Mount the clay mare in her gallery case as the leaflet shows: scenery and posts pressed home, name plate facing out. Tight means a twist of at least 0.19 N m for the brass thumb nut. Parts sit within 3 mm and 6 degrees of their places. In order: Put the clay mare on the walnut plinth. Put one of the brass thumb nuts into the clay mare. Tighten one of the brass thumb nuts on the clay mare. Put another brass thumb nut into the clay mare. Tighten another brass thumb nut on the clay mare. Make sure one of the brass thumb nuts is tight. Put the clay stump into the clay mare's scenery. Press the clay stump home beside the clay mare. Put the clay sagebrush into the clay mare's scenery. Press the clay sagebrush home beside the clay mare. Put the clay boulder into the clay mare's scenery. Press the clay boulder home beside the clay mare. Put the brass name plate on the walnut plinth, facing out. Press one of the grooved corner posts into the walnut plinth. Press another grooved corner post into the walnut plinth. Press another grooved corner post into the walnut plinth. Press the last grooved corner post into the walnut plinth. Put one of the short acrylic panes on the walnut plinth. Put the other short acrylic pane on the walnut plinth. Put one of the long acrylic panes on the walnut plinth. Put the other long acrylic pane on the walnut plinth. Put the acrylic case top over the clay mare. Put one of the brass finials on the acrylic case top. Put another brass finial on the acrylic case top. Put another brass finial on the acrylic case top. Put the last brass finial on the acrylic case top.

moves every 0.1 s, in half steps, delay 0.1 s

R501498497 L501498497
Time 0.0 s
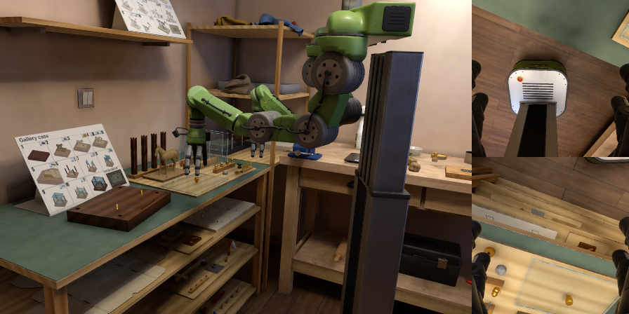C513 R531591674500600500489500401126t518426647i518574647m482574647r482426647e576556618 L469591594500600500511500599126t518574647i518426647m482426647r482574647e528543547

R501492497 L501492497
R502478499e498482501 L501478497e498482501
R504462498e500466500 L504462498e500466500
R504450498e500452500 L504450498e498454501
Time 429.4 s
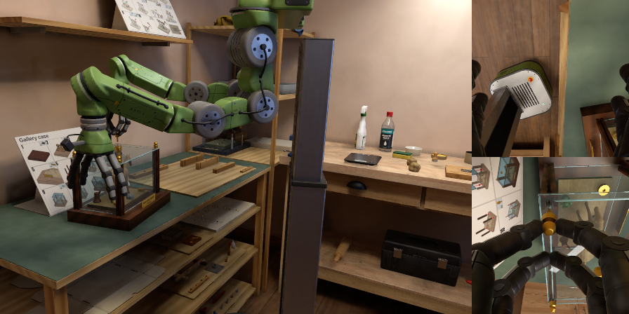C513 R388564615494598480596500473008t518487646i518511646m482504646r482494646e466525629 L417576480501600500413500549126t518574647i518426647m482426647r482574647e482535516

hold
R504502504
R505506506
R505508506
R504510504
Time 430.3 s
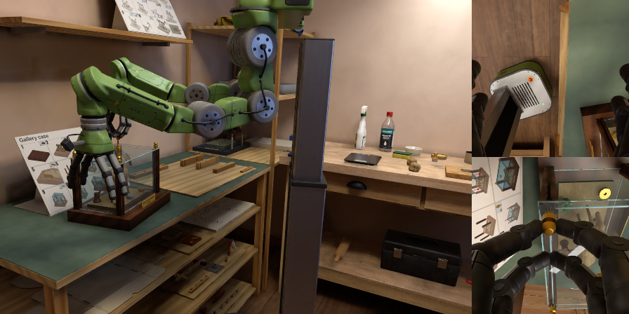C513 R388568615494598480596500473008t518487646i518511646m482504646r482494646e466527630 L417576480501600500413500549126t518574647i518426647m482426647r482574647e482535516

R504508503
R504510503
R504510503
R503508501
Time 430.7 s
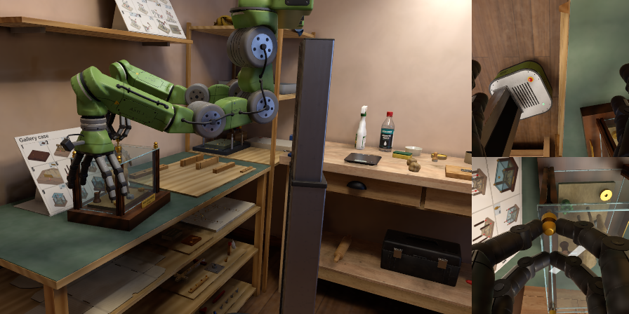C513 R388569615494598480596500473008t518487646i518511646m482504646r482494646e466528630 L417576480501600500413500549126t518574647i518426647m482426647r482574647e482535516

R503508501t500510495i500486494m500486493r500513494
Rt500504498i500495498m500495498r500505498
Rt500499500i500501500m500501500r500499500
Rt500499500i500501500m500501500r500499500
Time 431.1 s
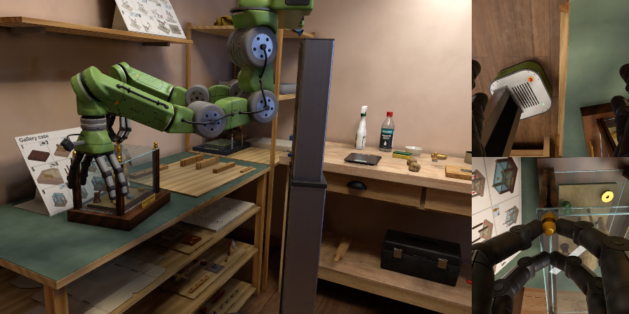C513 R388571615494598480596500473009t518487646i518512646m482505646r482493646e467529630 L417576480501600500413500549126t518574647i518426647m482426647r482574647e482535516

Rt500498500i500502500m500502500r500498500
Rt500498500i500502500m500502500r500498500
Rt500495500i500505500m500506500r500494500
Ri500504500m500510500r500492500
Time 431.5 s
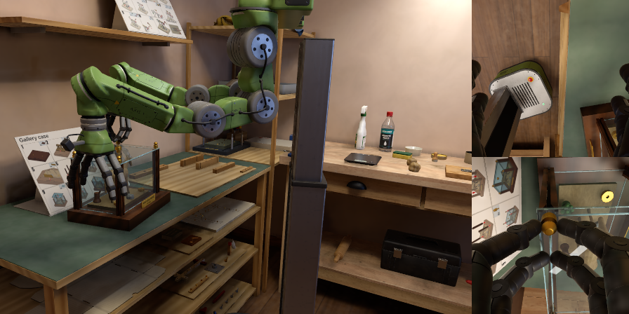C513 R388571615494598480596500473014t518484647i518514647m482507646r482491646e467529630 L417576480501600500413500549126t518574647i518426647m482426647r482574647e482535516

Rt500498500
Rt500501500i500501500
hold
hold
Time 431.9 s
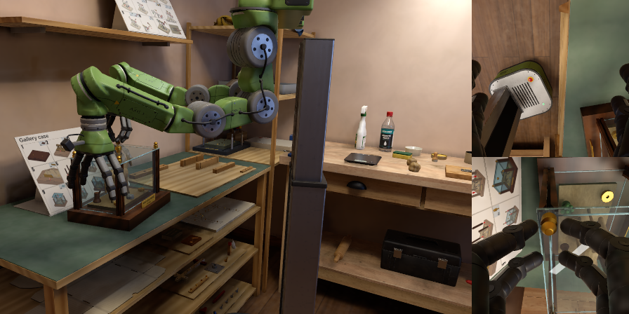C513 R388571615494598480596500473020t518481647i518518647m482516646r482484646e467529630 L417576480501600500413500549126t518574647i518426647m482426647r482574647e482535516

R504486503m500501500
R504474504t500497500i500503500m500503500r500496500
R509472513501500502500t500492500i500508500m500509500r500491500
R517478525501502502500t500487500i500514500m500514500r500486500
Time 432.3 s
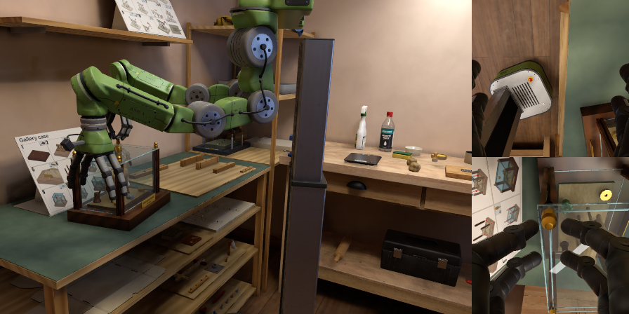C513 R388567616494598480596501473025t518479647i518520647m482520646r482480646e467527630 L417576480501600500413500549126t518574647i518426647m482426647r482574647e482535516

R531480545502510504500t500484500i500517500m500517500r500483500
R543480564504514504500t500487500i500514500m500514500r500486500
R544492574501506502500
R538504577498494496500
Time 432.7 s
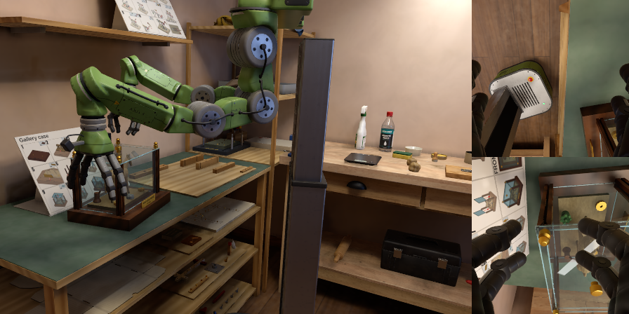C513 R394564626490598482594504467056t518464647i518536647m482535647r482465646e472529633 L417576480501600500413500549126t518574647i518426647m482426647r482574647e482535516

R527514567497490495500
R515514553498490496500
R509512536
R505504524499498498500
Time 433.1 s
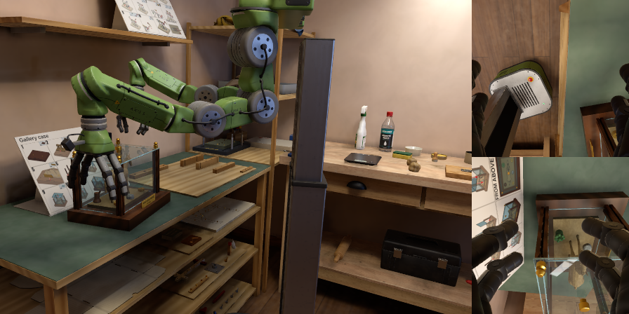C513 R399567639493598480596501473060t518462647i518538647m482538647r482462646e476529639 L417576480501600500413500549126t518574647i518426647m482426647r482574647e482535516

R505502511
hold
hold
R503498501
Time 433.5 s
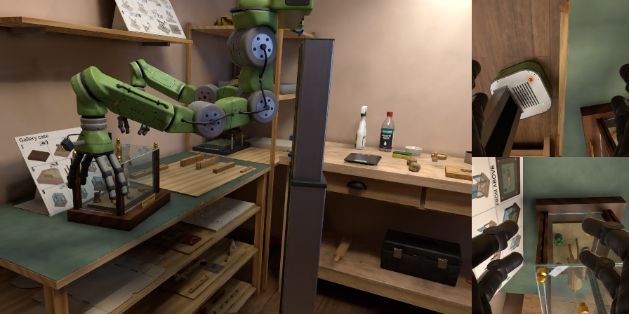C513 R399567641494598479596500473060t518462647i518538647m482538647r482462646e476529640 L417576480500600500413500549126t518574647i518426647m482426647r482574647e482535516

hold
hold
hold
hold
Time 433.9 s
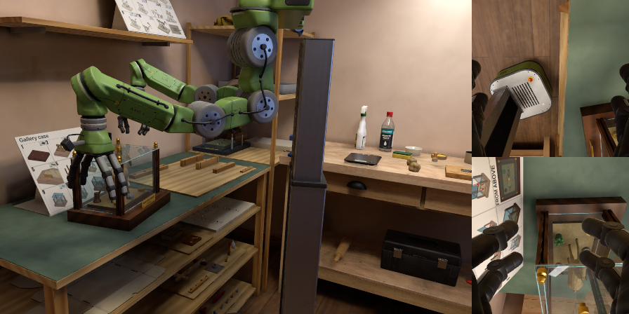C513 R399567641494598479596500473060t518462647i518538647m482538647r482462646e476529640 L417576480501600500413500549126t518574647i518426647m482426647r482574647e482535516

hold
hold
hold
hold
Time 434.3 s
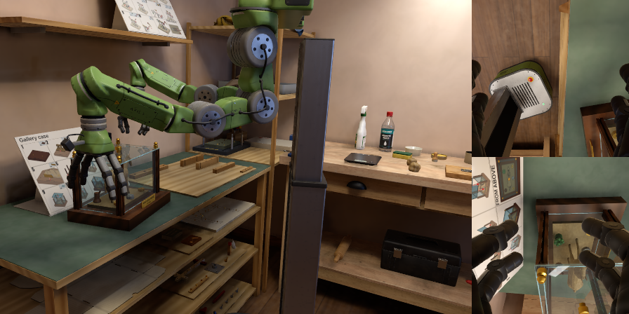C513 R399567641494598479596500473060t518462647i518538647m482538647r482462646e476529640 L417576480501600500413500549126t518574647i518426647m482426647r482574647e482535516

done
